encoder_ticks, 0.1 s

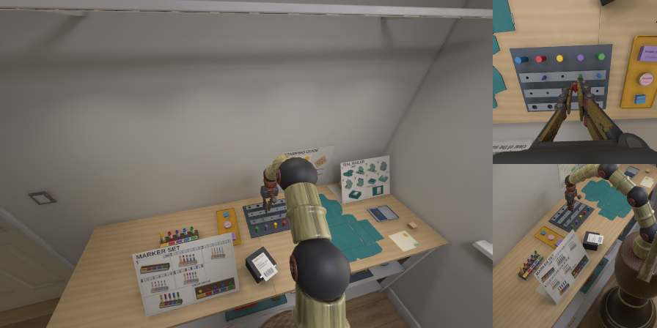R joints 18 37 26 72 0 44 -12, 679 -214 139, 1 0 -100, 12 99 0, 10. Torso joints 360. Base. Camera 61 156 1016, 75 -28 -60, -35 -94 0
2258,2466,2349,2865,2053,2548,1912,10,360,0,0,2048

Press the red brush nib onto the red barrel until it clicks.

2209,2449,2352,2879,2054,2552,1960,0,360,0,0,2048
